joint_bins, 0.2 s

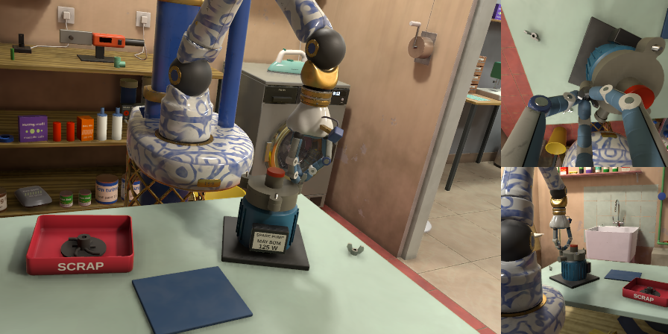R joints -29 21 -10 105 3 55 133, 468 155 151, 0 -1 -100, -42 -91 1, 7, tips 0 -11 145, 17 6 146, -5 3 142. Torso joints 515. Base. Camera 1257 -263 486, -87 34 -35, 31 94 14

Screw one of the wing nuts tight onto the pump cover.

133 128 135 128 125 128 95 20 128 119 131 137 133 133 119 134 131 128 128 128 128
